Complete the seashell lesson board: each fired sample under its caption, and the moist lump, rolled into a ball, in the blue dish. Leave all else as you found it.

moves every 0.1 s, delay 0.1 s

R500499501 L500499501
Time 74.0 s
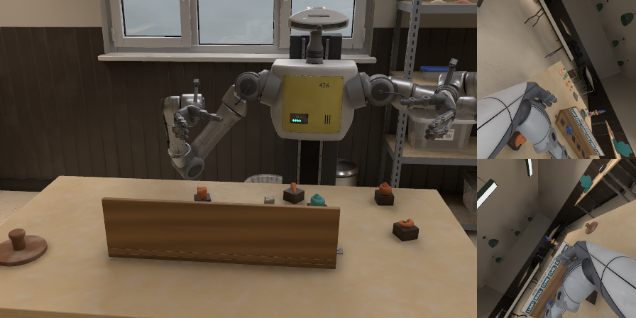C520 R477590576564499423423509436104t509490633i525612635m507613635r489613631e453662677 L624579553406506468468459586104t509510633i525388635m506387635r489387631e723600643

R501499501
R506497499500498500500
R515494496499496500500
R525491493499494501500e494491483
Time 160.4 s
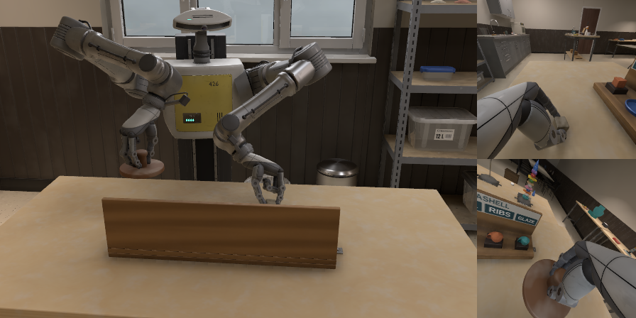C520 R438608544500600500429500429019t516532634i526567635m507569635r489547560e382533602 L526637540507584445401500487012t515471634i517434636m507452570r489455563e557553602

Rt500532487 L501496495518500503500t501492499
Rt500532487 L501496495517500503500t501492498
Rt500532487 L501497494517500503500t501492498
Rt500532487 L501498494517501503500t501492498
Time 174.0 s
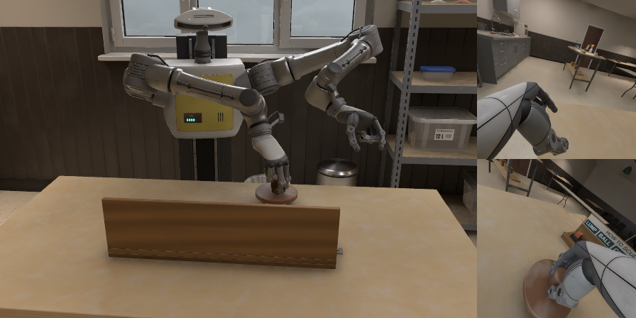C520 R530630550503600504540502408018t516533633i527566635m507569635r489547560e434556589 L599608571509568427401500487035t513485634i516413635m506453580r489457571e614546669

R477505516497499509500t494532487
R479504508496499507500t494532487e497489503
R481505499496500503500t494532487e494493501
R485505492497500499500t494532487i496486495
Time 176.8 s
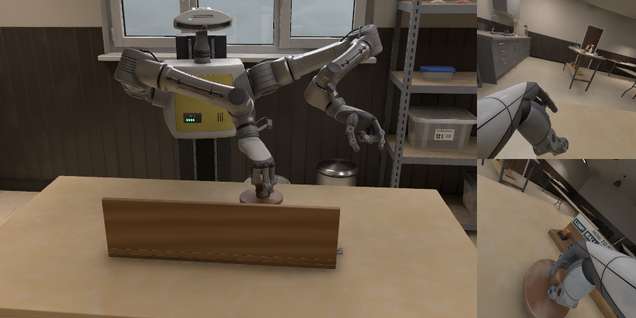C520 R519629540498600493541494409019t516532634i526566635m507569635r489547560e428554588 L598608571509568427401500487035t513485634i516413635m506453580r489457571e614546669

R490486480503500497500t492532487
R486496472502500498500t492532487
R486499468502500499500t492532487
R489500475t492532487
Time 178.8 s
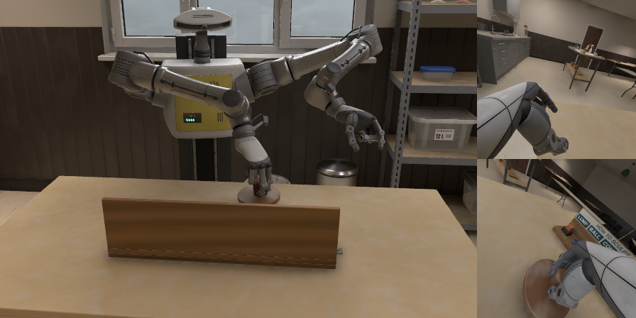C520 R518630547502600502540501409018t516532633i526566635m507569635r489547560e425554588 L598608571509568427401500487035t513485634i516413635m506453580r489457571e614546669

R525504511501500492500t491532487
R528504506500500493500t491532487m500484493
R528504500498500494500t491532487
R524504495496500498500t491532487
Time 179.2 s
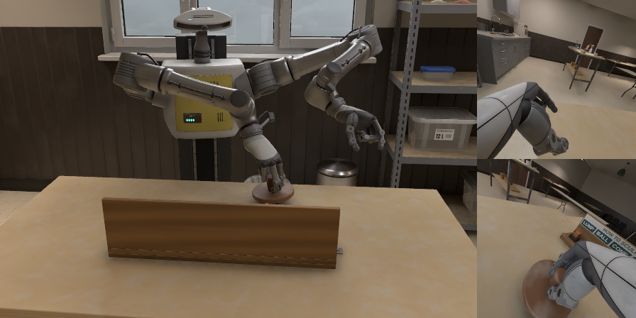C520 R529630552514599503540497409018t516532633i526565635m507568635r489547560e429556588 L598608571509568427401500487035t513485634i516413635m506453580r489457571e614546669

R519504491494500503500t491532487m499485494
R513506488494500508500t491532487
R503506486495501511500t491532487
R493506487498500510500t492532488
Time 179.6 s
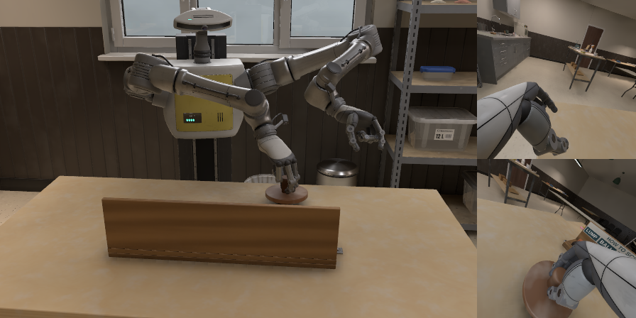C520 R537630548512599497541492409019t516532633i526565635m508568634r489547560e439557590 L598608571509568427401500487035t513485634i516413635m506453580r489457571e614546669

R483506490500500508500t492532488i496485494
R474506495501500506500t492532488
R470505502502500505500t492532488
R469505510503500504500t491532488
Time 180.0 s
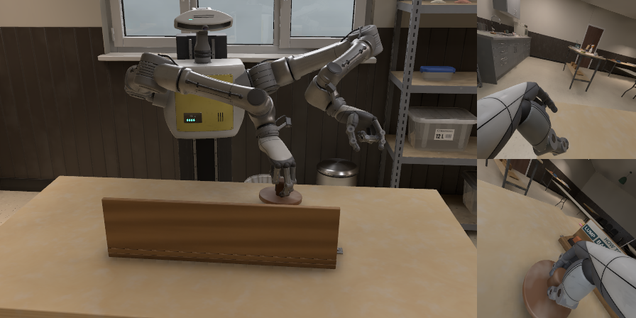C520 R531630544497600497541498409019t516532633i525566635m508568635r489547560e440557590 L598608571509568427401500487035t513485634i516413635m506453580r489457571e614546669

R472505516504500502500t491532487
R476504521505500500500t491532487
R482504523506500497500t491532487
R489505521505500494500t491532487
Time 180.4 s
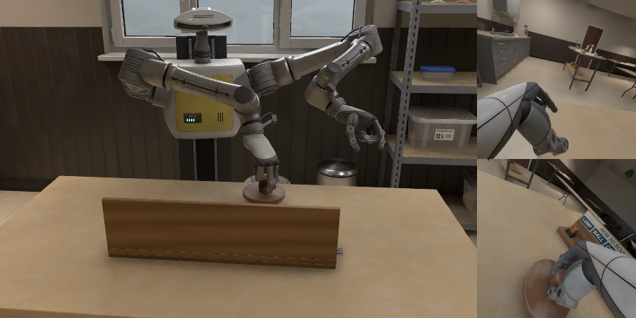C520 R521630551495600502541504409019t515531633i525565635m508568635r489547560e430553589 L598608571509568427401500487035t513485634i516413635m506453580r489457571e614546669

R497505518503500493500t491532487
R505504514500500494500t491532487
R512504508498500496500t491532487
R518504499497500498500t492533487
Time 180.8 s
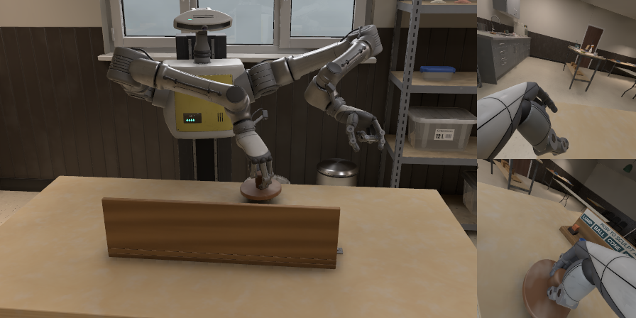C520 R520630558506600505541502409019t515531633i525565635m508568635r489547560e424552588 L598608571509568427401500487035t513485634i516413635m506453580r489457571e614546669

R520504490496500501500t492533487i498486495
R518504481495500502500t491532488
R514504474495500503500t491532488
R508503471495500504500t491532488
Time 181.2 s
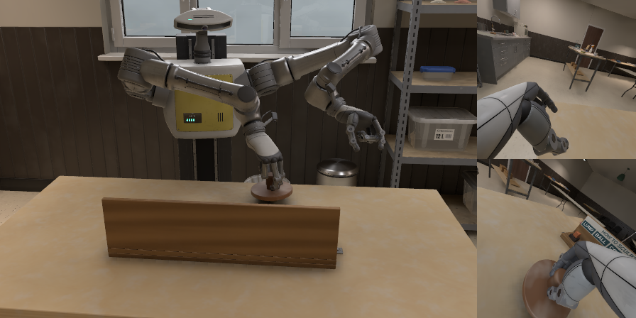C520 R528630553506600498541496409019t515531633i525565635m508568635r489547560e432553589 L598608571509568427401500487035t513485634i516413635m506453580r489457571e614546669

R502503471495500505500t491532488
R495503473496500505500t491532487
R489503478497500506500t491532487
R485503486499500505500t491532488
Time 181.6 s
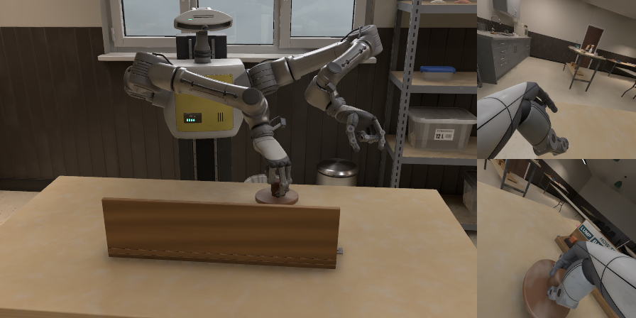C520 R530629542500600493541494409019t515531633i525565635m508568635r489547560e438557590 L598608571509568427401500487035t513485634i516413635m506453580r489457571e614546669

R486497493501500502500t491532488
R490484496503500498500t491532488
R490479492503500495500t491532487m498484492
R485486482503500495500t491532487
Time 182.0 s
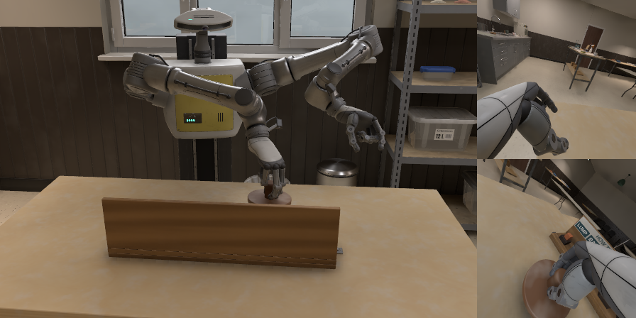C520 R524627537496600495541497409019t516532634i526566635m508568635r489547560e434556589 L598608571509568428401500487035t513485634i516413635m506453580r489457571e614546669

R481496473502500497500t491532487
R480500471502500498500t491532487m499484492
R484500478501500498500t491532487
R491499489t491532487
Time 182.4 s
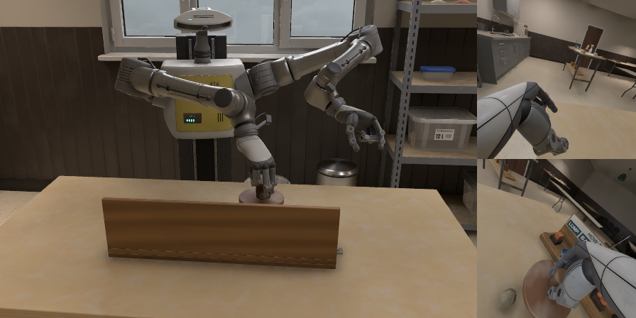C520 R518624527501600499541499409019t516532633i525566635m507568635r489547560e428560586 L598608571509568427401500487035t513485634i516413635m506453580r489457571e614546669

Rt491532487
Rt491532487
Rt491532487
R503500507t491532487
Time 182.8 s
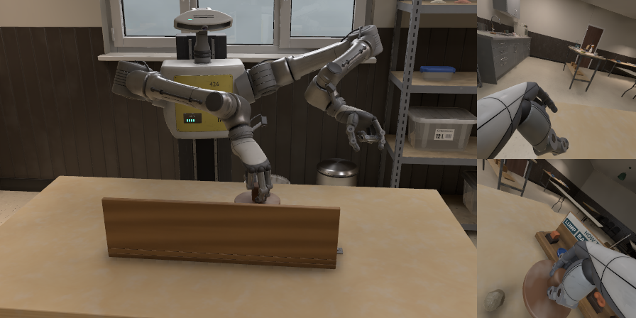C520 R516624524502600499541498409019t516532633i525566635m506568635r489547560e426561586 L598608571509568427401500487035t513485634i516413635m506453580r489457571e614546670

R512501518498500500500t491532487
R520502528497500500500t491532487
R523505533496500500500t491532487i498485494
R520510529497500500500t491532487
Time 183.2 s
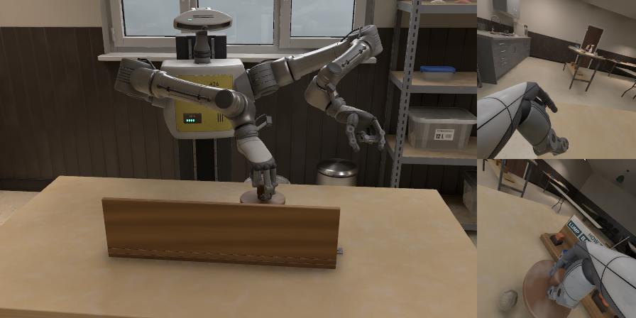C520 R521625530502600496541496409019t516532633i525566635m506568635r489547560e429559587 L598608571509568427401500487035t513485634i516413635m506453580r489457571e614546670

R511514517t491532487
R505514508501500499500t492532488m500484493
R505508507505500495500t491532488
R506506512507500494500t491532488
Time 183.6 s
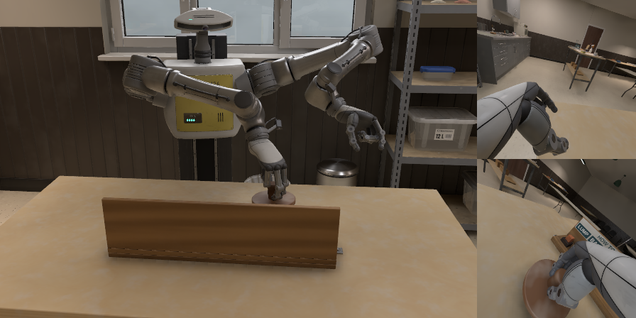C520 R527630538502600494541494409019t516532633i526565635m507568635r489547560e434558588 L598608571509568427401500487035t513485634i516413635m506453580r489457571e614546669

R505506519506500498500t491532488
R502505526504500502500t491532488
R496504531503499505500t491532488
R488504530502499506500t491532488e500488503
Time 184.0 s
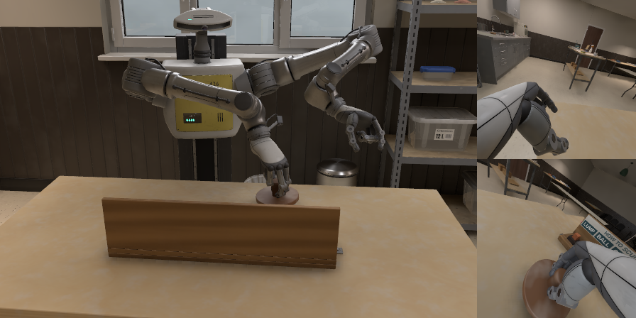C520 R530630546506600503540500408019t516532634i526565635m508568635r489547560e434559588 L598608571509568427401500487035t513485634i516413635m506453580r489457571e614546669

R482504527500500507500t491532488
R479504521499500508500t491532487i497486495
R478504515498500509500t491532487
R478504507496500507500t492533487m499485493
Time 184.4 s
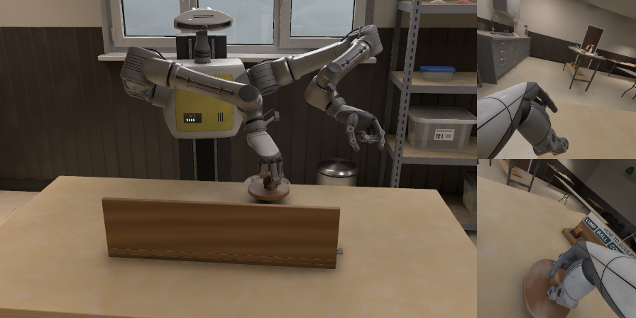C520 R524630557497600503540504409019t515531634i526565634m508568635r489547560e432552590 L598608571509568427401500487035t513485634i516413635m506453580r489457571e614546669

R481504499496499503500t492533487
R486505491497499499500t492533487
R491505484499500495500t492533487
R500505480500500493500t492533487
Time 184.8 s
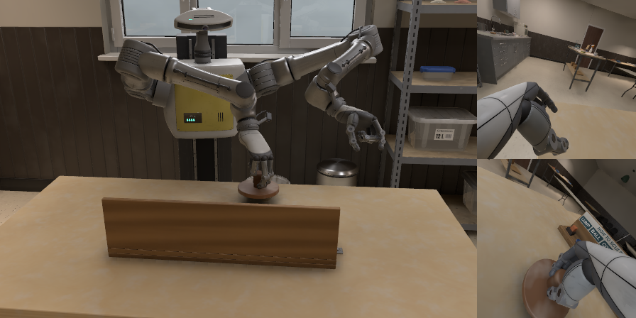C520 R517630556494600497541499409019t515531634i527564634m508568635r489547560e428548590 L598608571509568427401500487035t513485634i516413635m506453580r489457571e614546669

R510505479501500493500t492533487
R518504482502500493500t492533487
R524503486502500493500t492533487
R527503492502500493500t492533487
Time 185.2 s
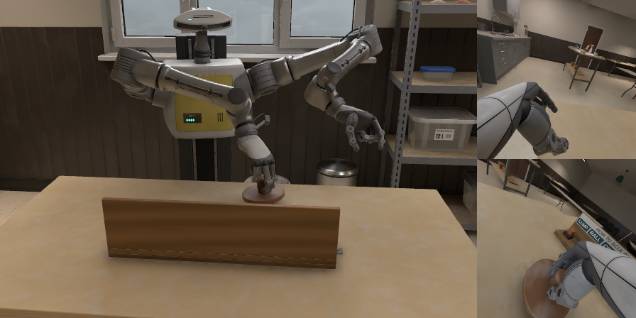C520 R522630548505600498541496409019t515531634i527564634m508568635r489547560e426554588 L598608571509568427401500487035t513485634i516413635m506453580r489457571e614546669

R527502499503500494500t492533487i497487495
R524503506504500496500t492532487
R519503511504500498500t492532487
R513503514502500502500t492532487
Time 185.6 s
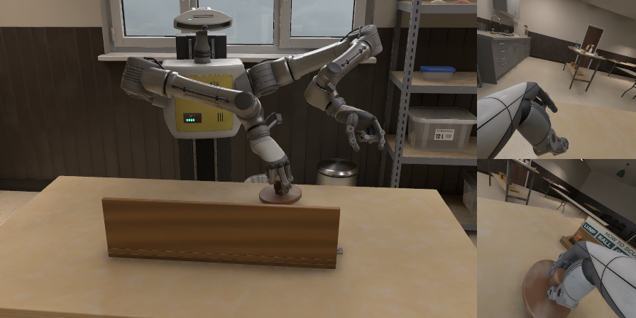C520 R532630546513599502540497409019t515531634i527565635m508568635r489547560e433559588 L598608571509568427401500487035t513485634i516413635m506453580r489457571e614546669

R504503516499500506500t492532488
R495504516497499508500t492532488m498485494
R485504513496499508500t492532488
R477503507496500507500t492532488
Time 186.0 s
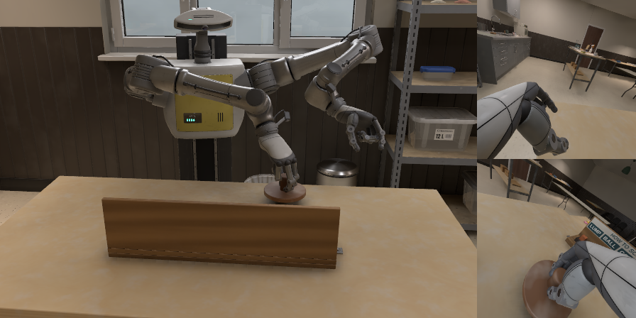C520 R536630553506600504541501409019t515532634i527565635m508568634r489547560e438557590 L598608571509568427401500487035t513485634i516413635m506453580r489457571e614546669

R472503500497500506500t492532488m499484494
R470503492497500506500t492532488
R472502486496500505500t493532487
R476501481496500503500t493532487
